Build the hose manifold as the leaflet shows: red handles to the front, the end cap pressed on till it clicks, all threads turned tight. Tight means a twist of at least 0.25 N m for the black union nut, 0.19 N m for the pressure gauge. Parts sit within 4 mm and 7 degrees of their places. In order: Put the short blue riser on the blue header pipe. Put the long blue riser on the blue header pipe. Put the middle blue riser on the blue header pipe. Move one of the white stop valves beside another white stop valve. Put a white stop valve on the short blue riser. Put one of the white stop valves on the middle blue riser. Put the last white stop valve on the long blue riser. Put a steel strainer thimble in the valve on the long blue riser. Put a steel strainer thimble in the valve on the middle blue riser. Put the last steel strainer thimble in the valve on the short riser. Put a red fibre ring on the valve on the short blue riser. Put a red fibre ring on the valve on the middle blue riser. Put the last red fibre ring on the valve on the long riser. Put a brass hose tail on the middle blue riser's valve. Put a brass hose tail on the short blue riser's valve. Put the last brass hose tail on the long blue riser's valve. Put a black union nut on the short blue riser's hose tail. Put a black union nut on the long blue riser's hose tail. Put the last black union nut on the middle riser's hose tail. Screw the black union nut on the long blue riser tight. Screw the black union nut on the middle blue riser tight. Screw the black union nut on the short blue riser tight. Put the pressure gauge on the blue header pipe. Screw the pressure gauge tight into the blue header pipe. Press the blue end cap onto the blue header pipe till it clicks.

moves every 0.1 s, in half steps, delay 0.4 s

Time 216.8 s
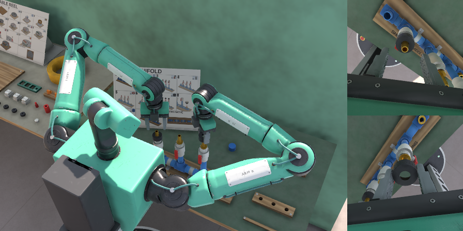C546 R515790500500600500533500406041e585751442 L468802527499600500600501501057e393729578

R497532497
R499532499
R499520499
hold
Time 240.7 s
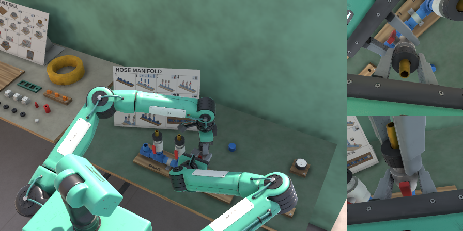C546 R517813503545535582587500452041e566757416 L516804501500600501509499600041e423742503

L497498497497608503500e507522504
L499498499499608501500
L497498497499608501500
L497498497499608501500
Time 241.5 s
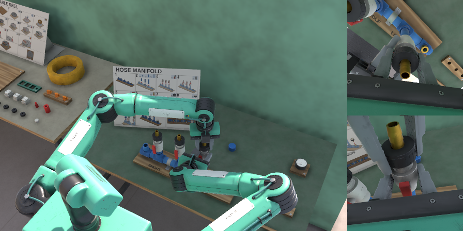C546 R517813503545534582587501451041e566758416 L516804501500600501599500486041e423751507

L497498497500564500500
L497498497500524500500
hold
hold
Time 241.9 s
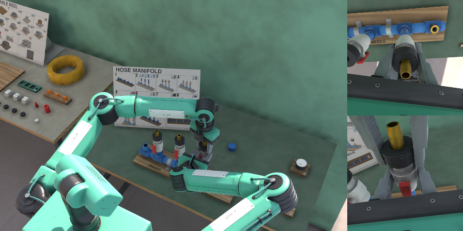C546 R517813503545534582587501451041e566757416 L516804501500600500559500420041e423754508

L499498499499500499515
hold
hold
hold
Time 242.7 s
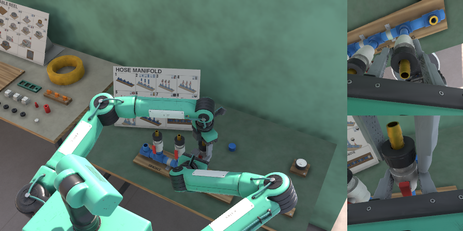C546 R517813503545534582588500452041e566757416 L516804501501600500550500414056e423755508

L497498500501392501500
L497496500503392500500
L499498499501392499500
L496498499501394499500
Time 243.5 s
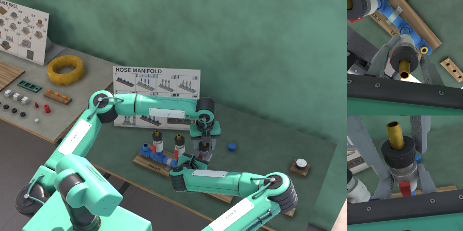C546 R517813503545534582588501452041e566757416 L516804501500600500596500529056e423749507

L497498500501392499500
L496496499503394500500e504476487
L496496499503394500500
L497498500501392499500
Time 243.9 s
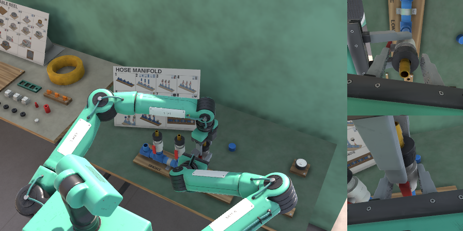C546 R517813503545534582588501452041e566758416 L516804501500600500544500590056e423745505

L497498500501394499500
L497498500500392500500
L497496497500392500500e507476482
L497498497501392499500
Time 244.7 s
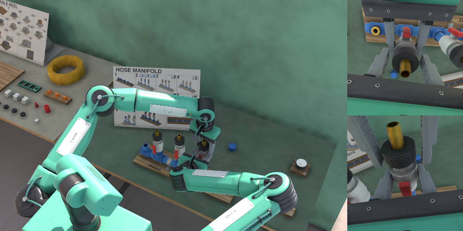C546 R517813503545534582588501452041e566757416 L516804501500600500408500539056e424734499

L496496499503392500500e511474472
L496496499501392501500
L499496499500400500500
L497498500501436499500
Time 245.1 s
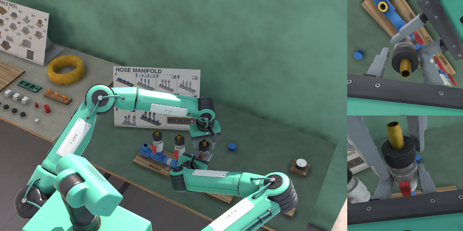C546 R517813503545534582588501452041e566757416 L516804501500600499408500461056e425729494

hold
L496498499500498500500
L499498499500500500481
L499498499
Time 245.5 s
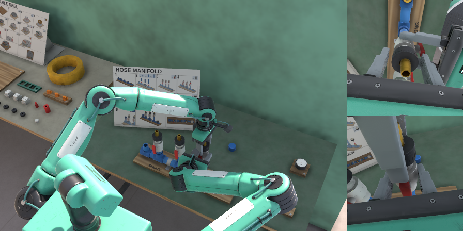C546 R517813503545534582588501452041e566757416 L516804501500600500453500412056e427724489

hold
hold
L496498499500508500500
L496498499499546501493
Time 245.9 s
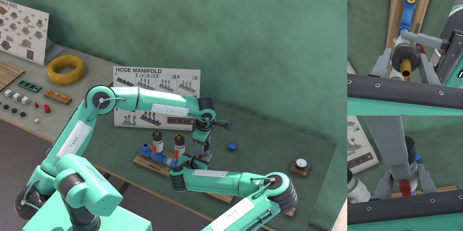C546 R517813503545534582588501452041e566757416 L516804501500600500454500411042e427724489

L496498499499586501504
L497498500497604500500
L497498500497608500500
L496498499497608500500
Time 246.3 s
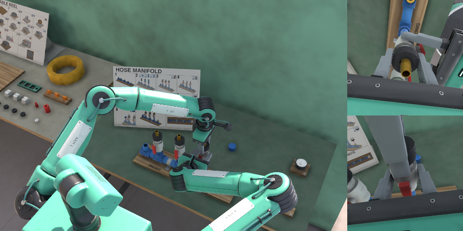C546 R517813503545534582588501452041e566757416 L516804501500600500442500419041e426725490

L497498497497608500500e497528520
L497498497497608500500
L497498497499608501500
L497498500500606500500
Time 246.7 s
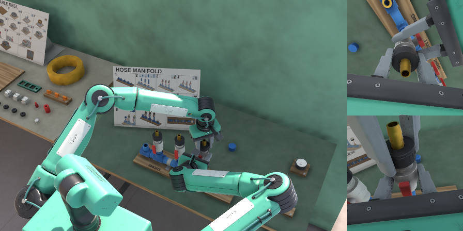C546 R517813503545535582588501452041e566757416 L516804501500600500401500485041e424731496

L497498500497608500500
L496498499497608500500
L497498497499606499500
L497498497499608499500e500522511
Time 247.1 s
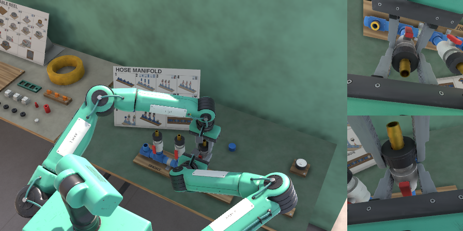C546 R517813503545534582587501452041e566758416 L516804501500600500421499561041e424736500

L499498499497608500500
L499498499497608500500
L499498499497608500500
L497498497497608500500
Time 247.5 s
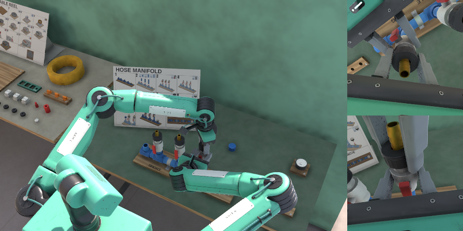C546 R517813503545534582587500452041e566757416 L516804501500600501489499599041e423741503

L497498497497608500500
L499498496497608500500e503520506
L497498497499608501500
L497498497499608501500
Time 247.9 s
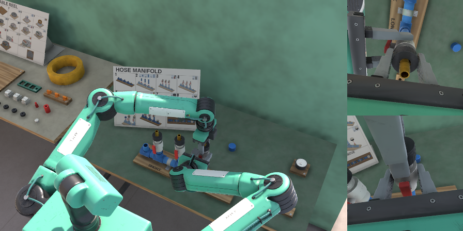C546 R517813503545535582587500452041e566757416 L516804501500600501565499576041e423746505

L497498497497608503500
L497498497497608503500
L497498497499606501500
L497498497497606500500
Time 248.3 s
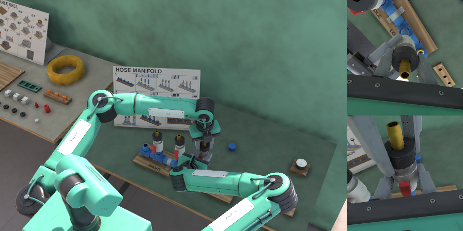C546 R517813503545534582587501452041e566758416 L516804501501600501600499505041e422750507

L497498497499600501500e504512501
L497498497499564501500
L497498497500522500500
hold
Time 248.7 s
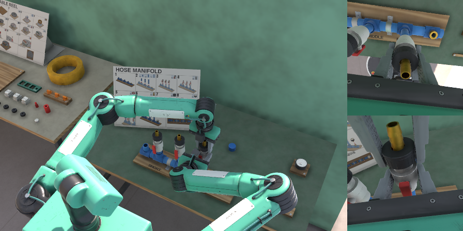C546 R517813503545534582587501452041e566758416 L516804501501600500573500431041e423755508

hold
L499496499500500500515
hold
hold
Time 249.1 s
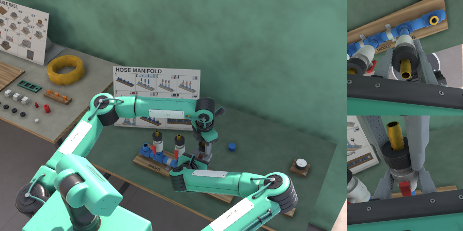C546 R517813503545534582587501452041e566757416 L516804501500600500550500414041e423755508

hold
L496500499500492500500
L496500499500454500500
L497498500500414500500
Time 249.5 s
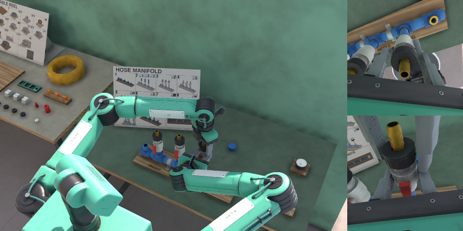C546 R517813503545534582588501452041e566757416 L516804501500600500550500414056e423755508

L499496499501396499500
L499498499501394499500
L496498499501392499500e500484494
L496498499500392500500
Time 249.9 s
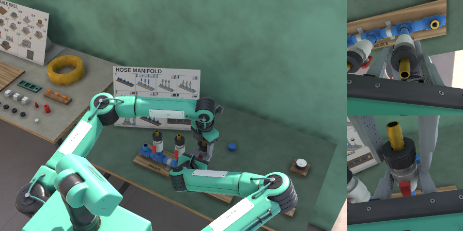C546 R517813503545534582588501452041e566757416 L516804501500600500576500435056e423754508

L497498500500392500500
L497498500501392499500
L497496500501392499500e503480492
L496496499501392499500
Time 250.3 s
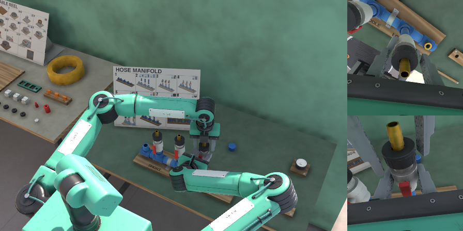C546 R517813503545534582588501452041e566757416 L516804501500600500600500510056e423750507

L497498497503392500500
L499498499500394500500
L497498500500394500500
L497498500501392499500e504478487
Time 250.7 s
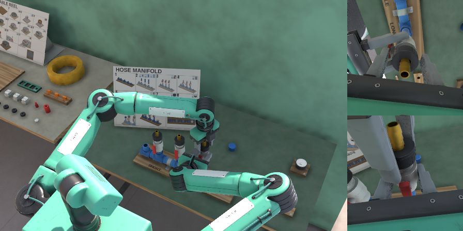C546 R517813503545534582588501452041e566757416 L516804501500600500561500579056e423746505

L496498499503392500500
L496496499503392500500
L497498500501392499500
L497498500501392499500
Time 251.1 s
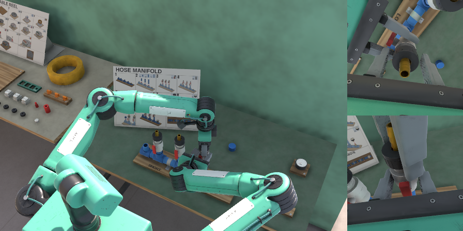C546 R517813503545534582588501452041e566757416 L516804501500600500485500599056e423742503

L499498499500394500500e507478482
L497496497500394500500
L496496499503392500500
L497498500503392500500
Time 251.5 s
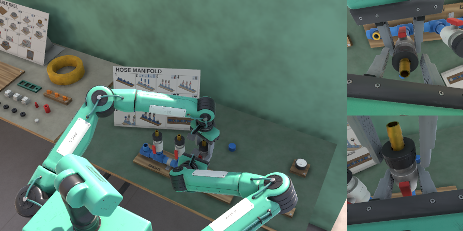C546 R517813503545534582588501452041e566757416 L516804501500600500418500557056e423737500

L499498499500392500500
L497498500500392500500
L497498500501392499500
L496496499503400500500e511476472
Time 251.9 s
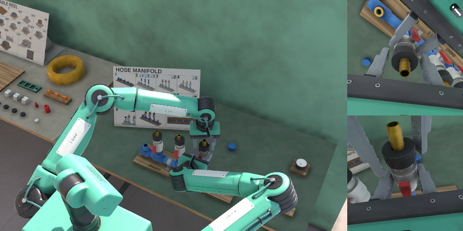C546 R517813503545534582588501452041e566757416 L516804501500600500402500480056e425731496

L496496499500440500500
L497498500500478500500
hold
L497498500500500500481
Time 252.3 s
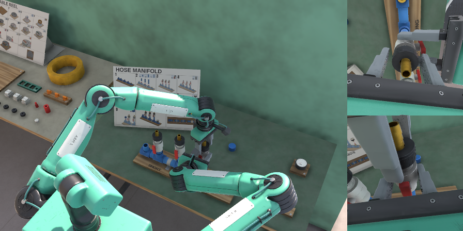C546 R517813503545534582588501452041e566757416 L516804501500600500445500416056e426725490

hold
hold
hold
L496498499500508500500
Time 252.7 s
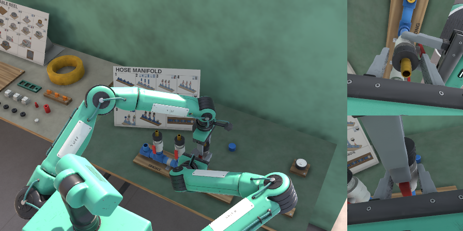C546 R517813503545534582588501452041e566757416 L516804501500600500454500411055e427725489

L496498499500546500494
L497498497500586500500
L497498500499604499500
L499498499497608500500
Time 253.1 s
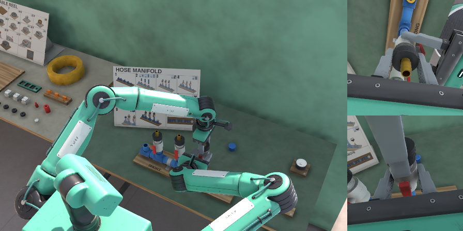C546 R517813503545534582588501452041e566757416 L516804501500600500452500412041e426725490

L497498497497608500500
L497498497499606499500
L497498497499606499500e499526518
L497498497497608500500
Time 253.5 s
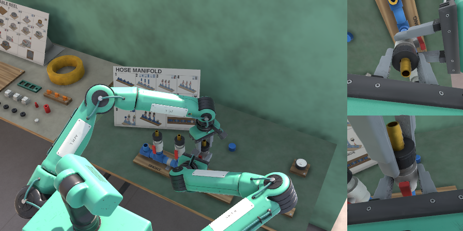C546 R517813503545534582587500452041e566757416 L516804501499600500406499465041e425730495

L497498497497606500500
L499498499497608500500
L497498497497608500500
L497498497497608500500
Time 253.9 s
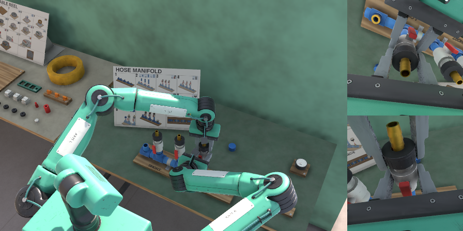C546 R517813503545534582587500452041e566757416 L516804501499600500410499544041e424735499

L497498497497608500500e500524511
L497498497497608500500
L497498497497608500500
L497498497497608500500
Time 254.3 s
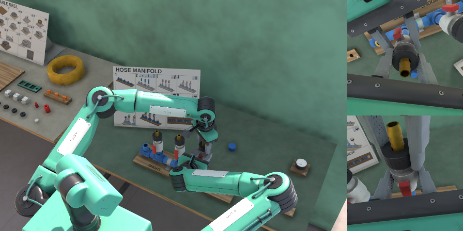C546 R517813503545534582587500452041e566757416 L516804501499600501470499595041e423741503

L497498497497606500500
L497498497496606501500
L497498497496608501500e504520504
L497498497497606500500
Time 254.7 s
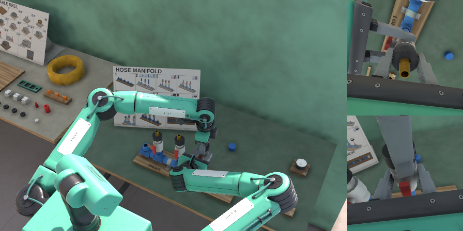C546 R517813503545535582587500452041e566757416 L516804501500600501549499587041e423746505

L497498497499608501500
L499498499499608501500
L499498499499608501500
L497498497499608501500
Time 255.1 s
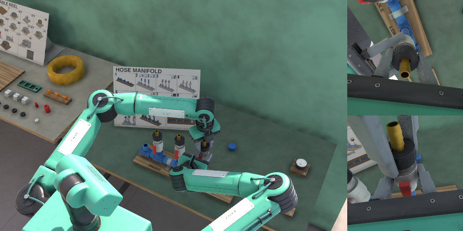C546 R517813503545534582587501452041e566758416 L516804501501600501597499525041e422749507

L497498497499608501500
L497498497497600500500
L499496499497562500500
L499496499500522500500
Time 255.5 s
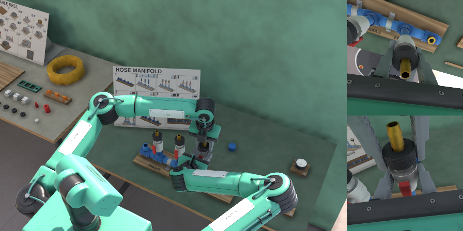C546 R517813503545534582587501451041e566758416 L516804501500600500585500447041e423754508

hold
hold
L497496497500500500515
hold
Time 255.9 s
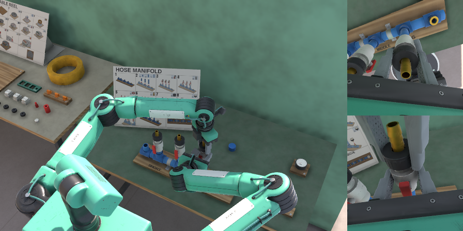C546 R517813503545534582587501451041e566757416 L516804501500600500550500414041e423756508

hold
hold
L497500500500474500500e503494497
L497500500500432500500
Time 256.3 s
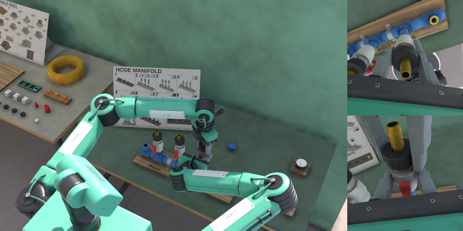C546 R517813503545534582588501452041e566758416 L516804501500600500550500413056e423756508

L497498500501402499500
L499498499501394499500
L497498500501392499500
L496496499501392499500e501480493
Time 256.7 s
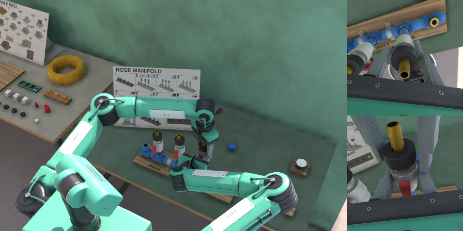C546 R517813503545534582588501452041e566757416 L516804501500600500569500428056e423754508

L496496499501392499500
L497498497500392500500
L499498499500392500500
L497498500501392499500
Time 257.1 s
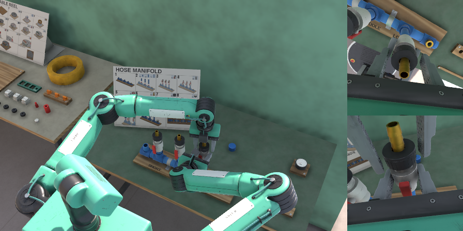C546 R517813503545534582588501452041e566757416 L516804501500600500600500500056e423751507

L497498500501392499500
L496496499501394499500e504480490
L496498499501394501500
L497498500501394501500
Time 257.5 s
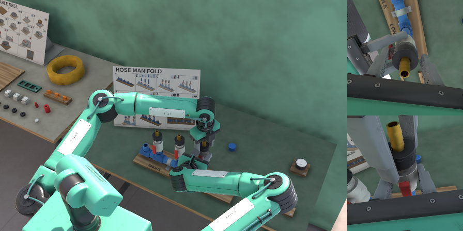C546 R517813503545534582588501452041e566757416 L516804501500600500568500573056e423747506

L499498499501392499500
L497498500501392499500
L496496499501394499500e503476486
L497496500503394500500
